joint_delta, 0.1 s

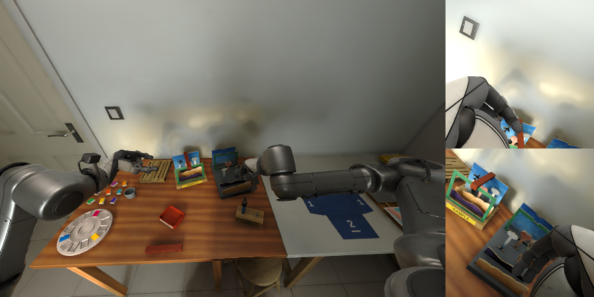R joints 50 68 -62 144 36 -82 80, 521 -198 255, 0 0 -100, 99 13 0, 51, tips 13 18 134, 26 84 136, 6 85 135, -11 43 72. L joints 24 40 3 133 -135 77 -93, 560 147 394, 36 -79 -49, -91 -41 -1, 31, tips 13 -17 134, 17 -81 136, 7 -47 81, -11 -44 71. Torso joints 792. Base. Camera 141 -17 726, 79 -16 -59, -19 -98 0

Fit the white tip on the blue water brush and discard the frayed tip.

R492496494498482502501483t501509500i500490500m500489500r500500500 L482464418472476435443498t500502500i499502500m500499501r500500500 B500500500
